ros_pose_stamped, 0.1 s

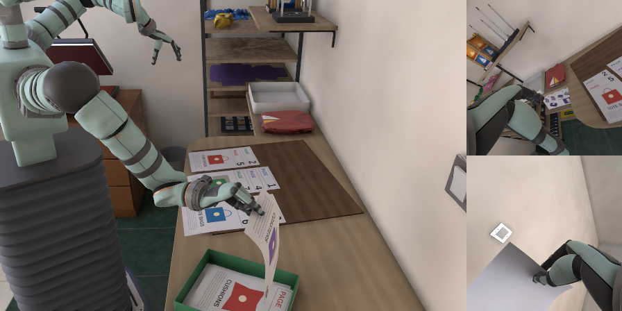R 306 -743 258, 54 -68 -50, 11 -53 84, 0, tips 12 33 106, 14 44 106, 5 37 59. L 466 39 365, 0 0 -100, -100 0 0, 81, tips 13 10 103, 18 -89 104, 3 -90 105. Base. Camera -56 -1208 722, 47 73 -49, 84 -54 0
right_pose: {position: {x: 0.3058, y: -0.7428, z: 0.2581}, orientation: {x: 0.847, y: 0.181, z: 0.220, w: 0.449}}
right_gripper: {position: 0.0000}
right_thumb: {thumb_x: 0.0124, thumb_y: 0.0325, thumb_z: 0.1057}
right_index: {index_x: 0.0137, index_y: 0.0444, index_z: 0.1058}
right_middle: {middle_x: 0.0052, middle_y: 0.0366, middle_z: 0.0585}
left_pose: {position: {x: 0.4657, y: 0.0387, z: 0.3654}, orientation: {x: -0.707, y: 0.707, z: -0.001, w: 0.000}}
left_gripper: {position: 0.0806}
left_thumb: {thumb_x: 0.0127, thumb_y: 0.0103, thumb_z: 0.1033}
left_index: {index_x: 0.0178, index_y: -0.0890, index_z: 0.1043}
left_middle: {middle_x: 0.0034, middle_y: -0.0895, middle_z: 0.1052}
base: {forward: 0.0000, left: 0.0000, turn_left: 0.000}

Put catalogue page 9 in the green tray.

right_pose: {position: {x: 0.3007, y: -0.7658, z: 0.2507}, orientation: {x: 0.848, y: 0.178, z: 0.217, w: 0.450}}
right_thumb: {thumb_x: 0.0129, thumb_y: 0.0392, thumb_z: 0.1040}
right_index: {index_x: 0.0143, index_y: 0.0384, index_z: 0.1038}
right_middle: {middle_x: 0.0051, middle_y: 0.0366, middle_z: 0.0584}
left_pose: {position: {x: 0.4657, y: 0.0382, z: 0.3654}, orientation: {x: -0.707, y: 0.707, z: -0.001, w: 0.001}}
base: {forward: -0.0001, left: 0.0000, turn_left: 0.000}
